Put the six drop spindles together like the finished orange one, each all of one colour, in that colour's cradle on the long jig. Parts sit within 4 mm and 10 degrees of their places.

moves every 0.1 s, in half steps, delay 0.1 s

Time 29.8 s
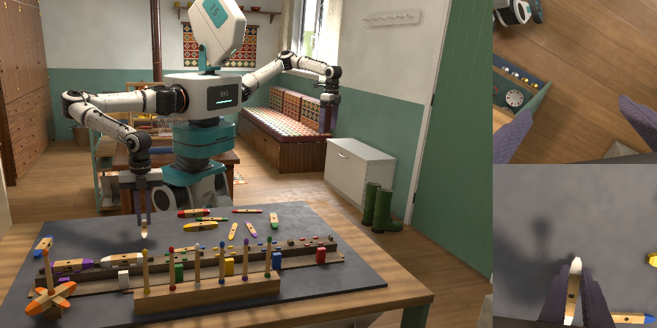C519 R423650512502600494596499528017e361562556 L599604679500600500557500582128e551528737

R472508427e516504477
R493510452e519502480
R501508477
hold
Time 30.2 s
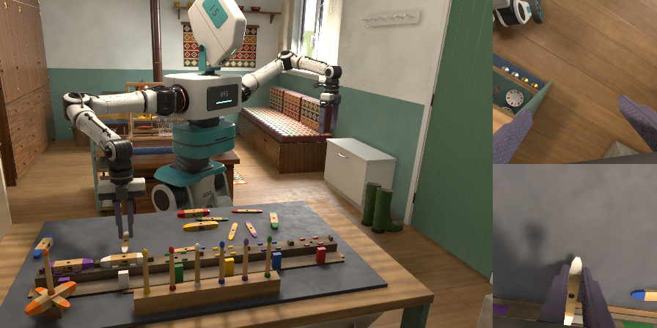C519 R416651495502600494596500527017e364564551 L599604679500600500557500582128e551528737

hold
R500500500
R501500498
R505500488
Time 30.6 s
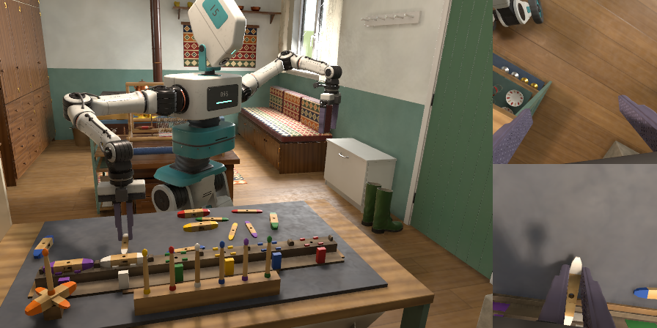C519 R416652494502600493596500527017e365564551 L599604679500600500557500582128e551528737

R508500475500498500500
R512500463
R515500458
R514500455
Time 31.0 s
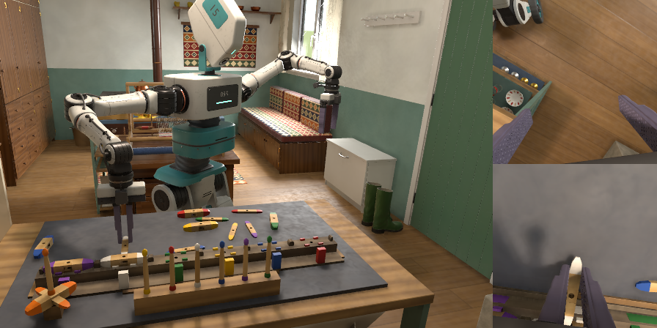C519 R418652489502600494596500528017e368564547 L599604679500600500557500582128e551528737

R514500452497500500500
R514500452
R512500455
R510500466
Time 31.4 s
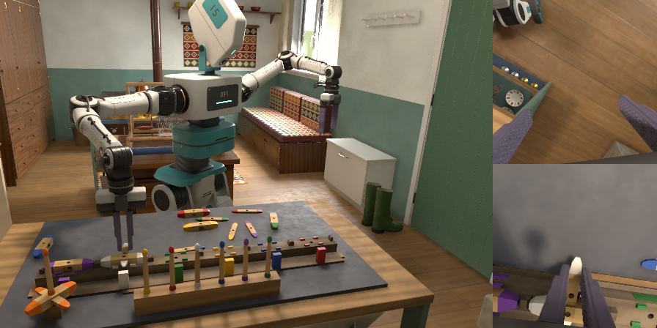C519 R421652479502600493596500528017e375564541 L599604679500600500557500582128e551528737

R507500480
R502500488
hold
R500500500
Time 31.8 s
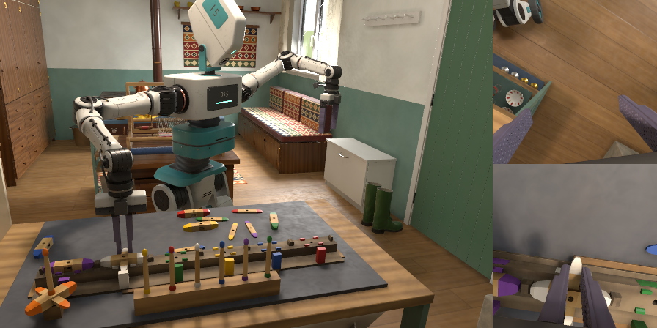C519 R422652474502600493596500528017e379565537 L599604679500600500557500582128e551528737

hold
R500500500500500500529
hold
hold
hold
